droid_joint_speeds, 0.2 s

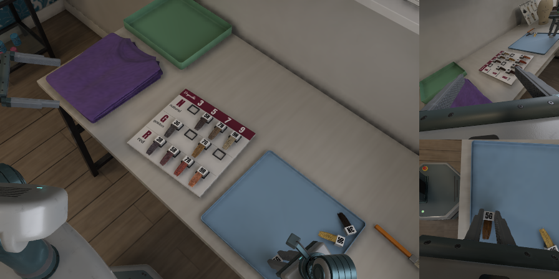R joints 107 76 -116 129 -79 57 -33, 452 -296 50, 8 44 -90, 98 -18 0, 27. L joints -17 48 72 131 -67 85 -26, 371 457 258, 74 -58 -34, -65 -75 -14, 128. Torso joints 562. Base. Camera 100 -334 1103, 42 34 -84, 66 -75 2

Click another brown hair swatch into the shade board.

[0.06, -0.33, 0.08, 0.18, -0.29, -0.14, 1.05, 1.00, 0.00, 0.00, -0.01, 0.00, 0.00, 0.00, 0.00, 0.00, 0.000, 0.000, 0.000, 0.00]
